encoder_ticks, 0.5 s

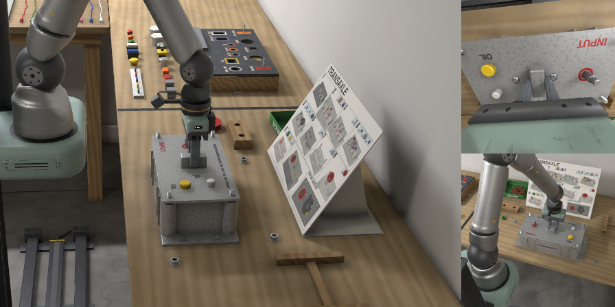R joints 16 20 -14 126 8 34 -36, 391 -186 121, 1 0 -100, -1 100 0, 26. Torso joints 577. Camera 173 -1766 957, 17 87 -46, 99 -16 6
2226,2277,1891,3486,2144,2434,1638,26,577

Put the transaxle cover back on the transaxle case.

2231,2283,1894,3485,2149,2433,1631,43,577
